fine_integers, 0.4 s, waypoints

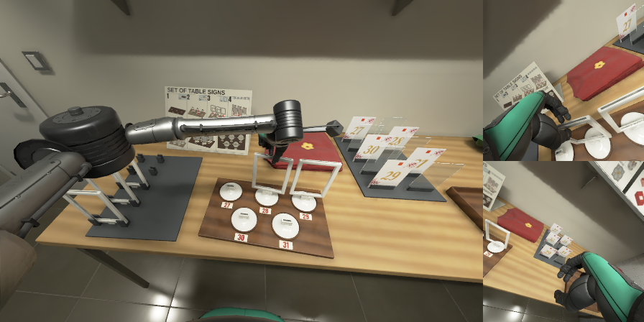R 239 -471 454, 1 0 -100, 98 -21 1, 22, tips 15 28 124, 24 65 125, 6 65 125, -10 40 66, -21 39 59. L 501 -64 215, 7 1 -100, -100 -6 -7, 14, tips 12 -31 124, 24 -58 125, 6 -61 126, -10 -42 56, -22 -41 51. Base. Head 4 41. Camera 98 6 566, 73 6 -68, 8 -100 0
23893,-47126,45438,24421,19698,124,2193,1469,2829,12394,2398,6503,12539,603,6539,12518,-991,3991,6579,-2140,3901,5933,50136,-6435,21486,-22470,21137,-768,1364,1204,-3058,12434,2433,-5761,12547,629,-6083,12560,-1003,-4235,5625,-2222,-4090,5104,0,0,0,759,7186

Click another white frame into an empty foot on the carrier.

23969,-47109,45385,24433,19710,54,2216,1473,2808,12397,2418,6498,12555,601,6557,12525,-994,3996,6580,-2082,3891,5878,50235,-6403,21416,-22473,21134,-779,2726,1477,-2527,12437,2414,-6728,12555,631,-6868,12522,-1004,-4092,6126,-2130,-3936,5834,43,45,-10,759,7185
